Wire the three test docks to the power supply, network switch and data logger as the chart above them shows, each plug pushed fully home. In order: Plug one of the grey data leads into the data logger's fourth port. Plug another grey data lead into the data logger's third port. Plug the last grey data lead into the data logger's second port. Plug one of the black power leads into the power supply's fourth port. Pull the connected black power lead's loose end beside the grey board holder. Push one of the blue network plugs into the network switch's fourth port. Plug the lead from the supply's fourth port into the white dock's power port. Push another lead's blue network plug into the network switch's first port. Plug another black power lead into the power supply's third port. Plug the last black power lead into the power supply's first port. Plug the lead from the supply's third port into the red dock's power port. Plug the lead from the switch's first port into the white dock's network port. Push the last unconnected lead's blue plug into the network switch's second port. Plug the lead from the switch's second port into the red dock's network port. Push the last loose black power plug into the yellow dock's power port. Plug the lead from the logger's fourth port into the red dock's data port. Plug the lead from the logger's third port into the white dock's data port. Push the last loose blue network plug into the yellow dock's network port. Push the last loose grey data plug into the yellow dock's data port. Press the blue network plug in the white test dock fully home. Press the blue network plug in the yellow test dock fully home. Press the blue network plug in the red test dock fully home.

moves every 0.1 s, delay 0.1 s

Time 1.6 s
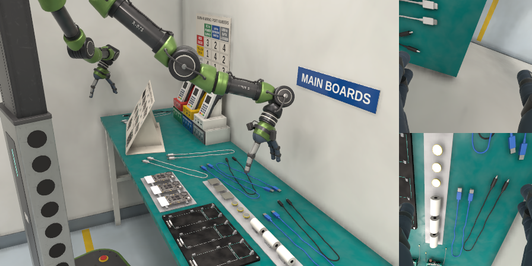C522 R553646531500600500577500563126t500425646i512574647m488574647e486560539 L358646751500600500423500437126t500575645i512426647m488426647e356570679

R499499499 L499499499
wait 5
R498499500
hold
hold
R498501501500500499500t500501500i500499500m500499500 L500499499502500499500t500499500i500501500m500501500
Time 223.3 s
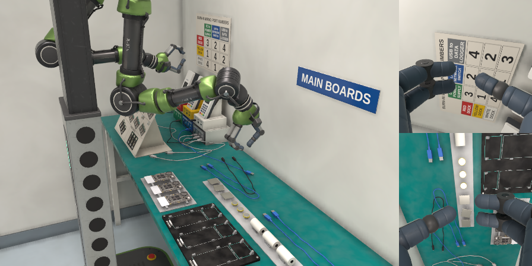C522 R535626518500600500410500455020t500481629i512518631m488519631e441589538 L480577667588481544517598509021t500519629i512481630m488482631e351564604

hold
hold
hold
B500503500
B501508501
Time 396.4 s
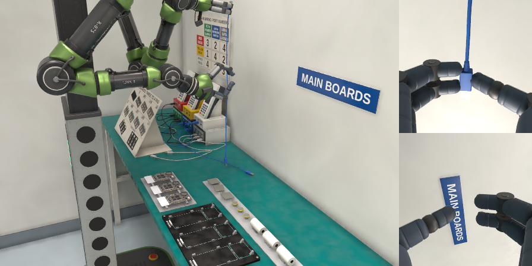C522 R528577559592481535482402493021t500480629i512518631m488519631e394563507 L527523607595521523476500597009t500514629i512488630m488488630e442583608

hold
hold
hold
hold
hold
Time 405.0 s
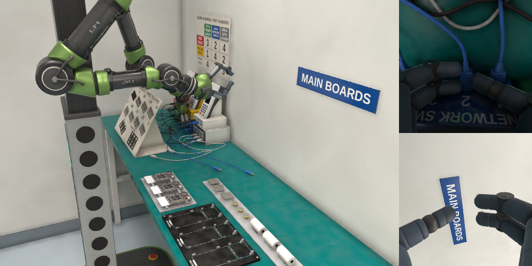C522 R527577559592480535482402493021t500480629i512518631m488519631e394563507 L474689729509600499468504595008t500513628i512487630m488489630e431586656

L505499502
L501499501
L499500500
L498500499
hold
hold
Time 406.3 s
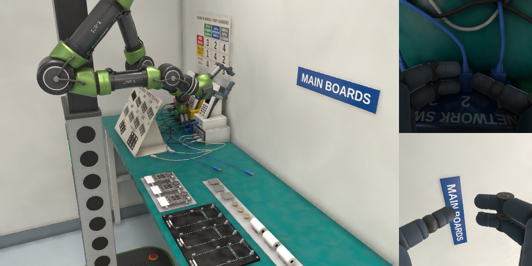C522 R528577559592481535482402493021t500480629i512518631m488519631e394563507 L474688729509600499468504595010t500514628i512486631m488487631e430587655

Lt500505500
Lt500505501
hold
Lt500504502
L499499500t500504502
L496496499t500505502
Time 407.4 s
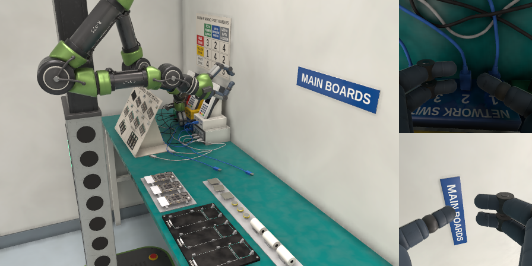C522 R528577560592481535482402493021t500480629i512518631m488519631e394563507 L470684728509600499468504595022t500522629i512482631m488483631e425588650

L498496498
hold
hold
hold
L496484490500506501500
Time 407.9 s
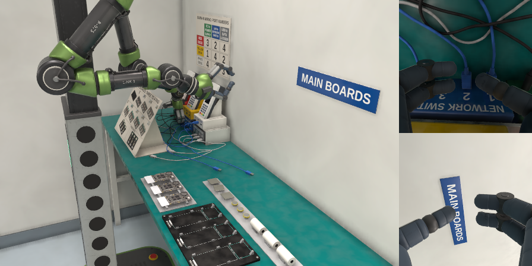C522 R528577559592481535482402493021t500480629i512518631m488519631e394563507 L469682727509600499468504595021t500520629i512482631m488481631e423589647

L492468479500513501500
L493454464501519501500
L497451454501520501500
L504454446501520501500
L510460442500519502500
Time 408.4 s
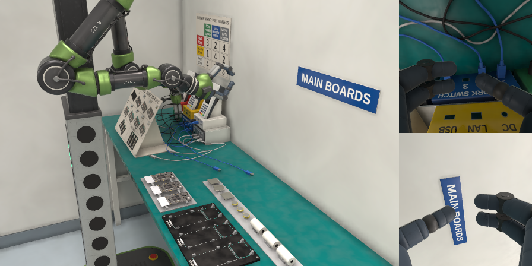C522 R528577559592481535482402493021t500480629i512518631m488519631e394563507 L467670718507600498484503599021t500520629i512482631m488481631e415591635

L516468438500519502500
L519475436500518501500
L522481434500517501500
L523486433499517501500
L525491433499516501500
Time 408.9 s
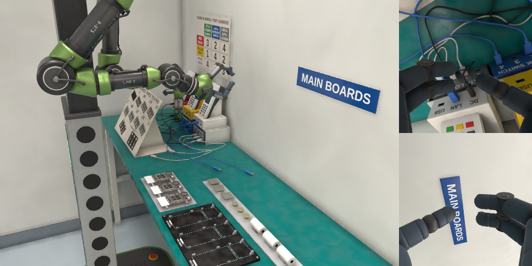C522 R528577559592481535482402493021t500480629i512518631m488519631e394563507 L474656692504600498511501599021t500520629i512482631m488481631e401590624

L527496432499515501500
L529500433500514500500
L530503433500514500500
L530507434500514500500
L530510434499513501500
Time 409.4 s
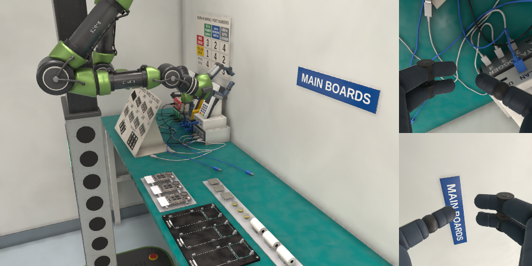C522 R528577559592481535482402493021t500480629i512518631m488519631e394563507 L485654665502600499532500595021t500520629i512482631m488481631e395589629

L531513435499513501500
L531515436499512501500
L532517437500512500500
L532519437500512500500
L532521438500512500500
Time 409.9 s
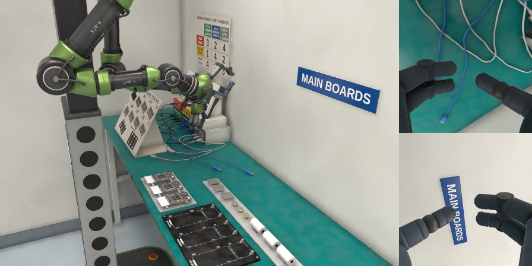C522 R528577559592481535482402493021t500480629i512518631m488519631e394563507 L498659638501600499549500587021t500520629i512482631m488481631e405590634

L532523439500512500500
L531525441500512500500
L529526445500512500500
L524525454500512500500
L519523464500512500500
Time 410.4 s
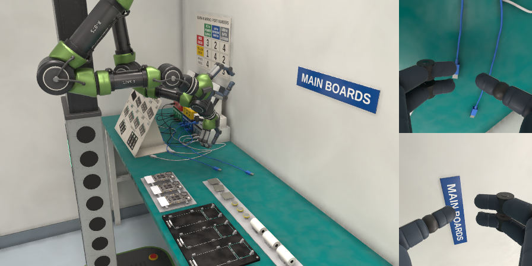C522 R528577559592481535482402493021t500480629i512518631m488519631e394563507 L512669613500600500563499577021t500520629i512482631m488481631e423590629

L512516478
L505508489499505500500
hold
hold
hold
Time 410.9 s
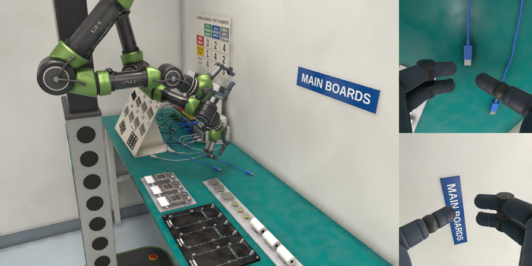C522 R528577559592481535482402493021t500480629i512518631m488519631e394563507 L517675604500600501571500570021t500520629i512482631m488481631e431589625

hold
L499515504500495500500
L497530507500491500500
L497540508
L497540507500495500500
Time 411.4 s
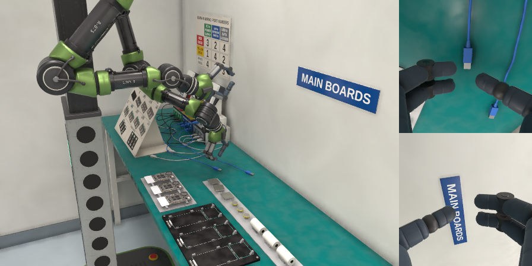C522 R528577559592481535482402493021t500480629i512518631m488519631e394563507 L517679605500600500569500573021t500520629i512482631m488481631e433588624

L498532504
L498525502
L499514501
hold
hold
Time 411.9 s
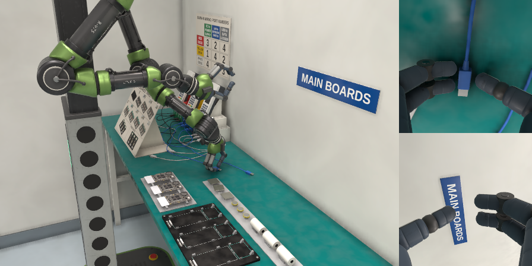C522 R528577559592481535482402493021t500480629i512518631m488519631e394563507 L516692606500600500565500576021t500520629i512482631m488481631e441586621

Lt500500501
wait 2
Lt500496501i500505500m500505500
Lt500495500
Li500505500m500505500
L498501500t500495500i500505500m500506500
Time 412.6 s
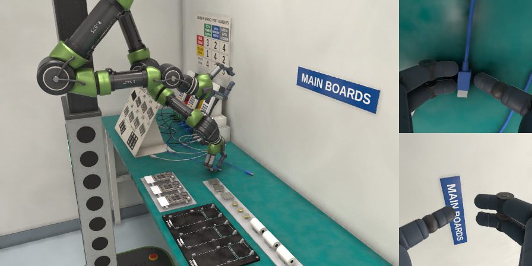C522 R528577559592481535482402493021t500480629i512518631m488519631e394563507 L516692606500600500565500576015t500517630i512485631m488484631e441586621

Lt500499500i500505500m500506500
Li500501499m500501499
Lt500497498i500501498m500501498
Lt500495497i500502498m500502497
Lm500502498
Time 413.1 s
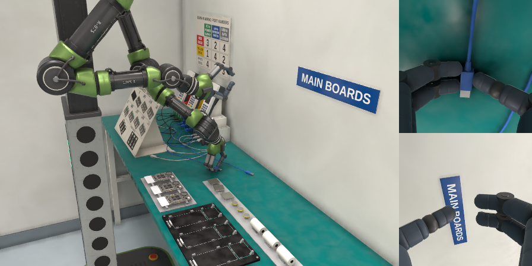C522 R528577559592481535482402493021t500480629i512518631m488519631e394563507 L516693606500600500565500576011t500516630i512487631m488487631e441586621

Lm500503499
L499498500
L499495500
L499490500
L500484500
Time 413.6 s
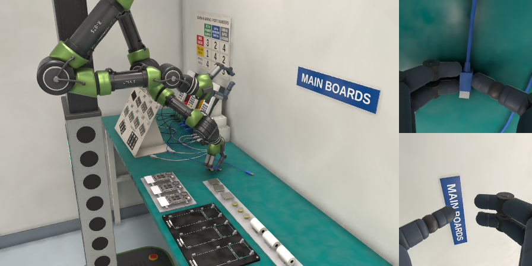C522 R528577559592481535482402493021t500480629i512518631m488519631e394563507 L516692606500600500565500576010t500514628i512487630m488487631e441586621

L500479500
L500474500
L499473501
L499475500
L499482501
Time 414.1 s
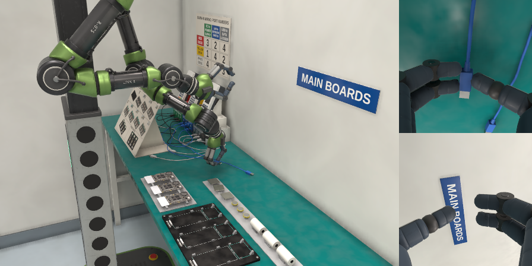C522 R528577559592481535482402493021t500480629i512518631m488519631e394563507 L516685606500600500565500576010t500514628i512487630m488487631e435588624

L500489500
hold
hold
hold
hold
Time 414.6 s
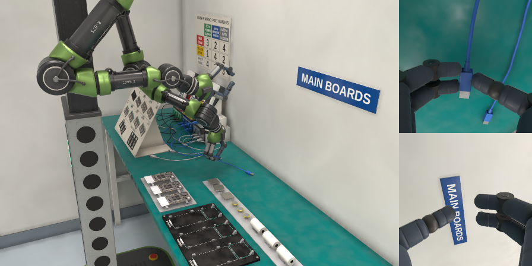C522 R528577559592481535482402493021t500480629i512518631m488519631e394563507 L516679606500600500565500576010t500514628i512487630m488487631e432588625

L493488515499496500500i500504498m500504498
L487476531499492500500t500494497i500506497m500505497
L481468549499489500500
L479468558500488500500m500505497
L477471563500487500500t500494497
